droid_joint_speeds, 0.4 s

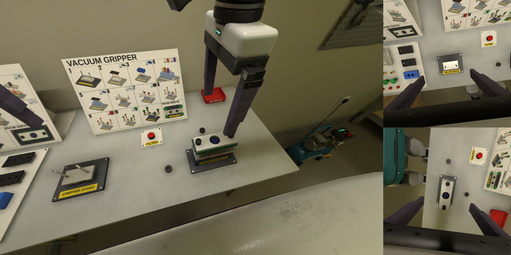R joints 114 38 -80 113 -62 104 -10, 351 -135 1078, 0 0 -100, 100 0 0, 128. L joints 126 63 -99 103 112 -109 43, 401 330 1083, 0 0 -100, 0 -100 0, 128. Torso joints 322. Base. Head -14 51. Camera 144 -19 1285, 61 -15 -78, -24 -97 0

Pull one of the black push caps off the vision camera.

[-0.16, -0.16, -0.25, 0.16, -0.25, -0.37, 0.18, 0.34, 0.00, 0.00, 0.00, 0.01, 0.00, 0.00, 0.01, 0.00, 0.001, 0.000, 0.000, 0.000, 0.00, 0.00]
